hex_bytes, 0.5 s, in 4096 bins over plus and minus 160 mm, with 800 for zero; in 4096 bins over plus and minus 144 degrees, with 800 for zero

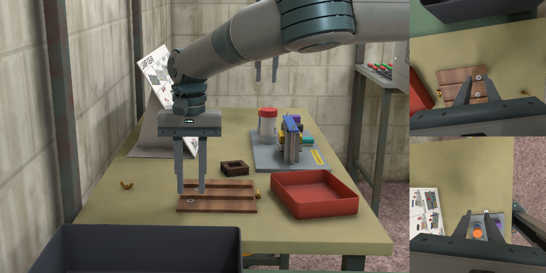R 199 286 1589, 0 100 0, 96 0 -27, 39. L -31 409 978, 0 100 0, -100 0 3, 34. Base. Camera 454, 0 29 96, 100 0 0

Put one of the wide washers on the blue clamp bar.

800800800800800800B117FE801849800800800BCB800800800
